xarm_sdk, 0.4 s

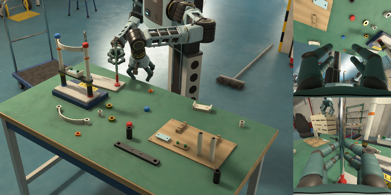R 329 -32 913, 45 89 1, 89 -45 0, 8, tips 19 -12 131, 19 12 130, -19 12 130, -19 -12 130. L 400 402 1040, -25 -30 -92, 76 -65 0, 44, tips 19 30 131, 19 -30 131, -19 -30 131, -19 30 131. Base. Camera 1052 1641 1787, -41 -75 -52, -88 48 0
right.set_servo_cartesian([328.9, -32.1, 913.0, -1.2, -89.5, -115.4])
right.set_gripper_position(59)
right.move_thumb(18.6, -11.7, 130.5)
right.move_index(18.6, 12.3, 130.3)
right.move_middle(-18.6, 12.2, 130.2)
right.move_ring(-18.6, -11.9, 130.3)
left.set_servo_cartesian([399.5, 402.2, 1039.8, 179.8, 23.1, 49.1])
left.set_gripper_position(334)
left.move_thumb(18.6, 30.2, 131.0)
left.move_index(18.6, -29.9, 131.3)
left.move_middle(-18.6, -29.9, 131.3)
left.move_ring(-18.6, 30.0, 131.2)
base.move(0.0, 0.0, 0.0)

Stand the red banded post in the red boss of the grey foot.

right.set_servo_cartesian([330.0, -30.1, 907.2, 1.5, -89.5, -118.1])
right.set_gripper_position(0)
right.move_thumb(18.6, 1.6, 124.4)
right.move_index(18.6, -10.6, 118.2)
right.move_middle(-18.6, -9.7, 119.2)
right.move_ring(-18.6, 8.3, 120.3)
left.set_servo_cartesian([399.6, 402.1, 1039.7, 179.7, 23.1, 49.1])
left.move_thumb(18.6, 30.3, 130.5)
left.move_index(18.6, -30.6, 130.9)
left.move_middle(-18.6, -30.6, 130.9)
left.move_ring(-18.6, 30.7, 130.8)
base.move(-0.1, 0.2, 0.0)
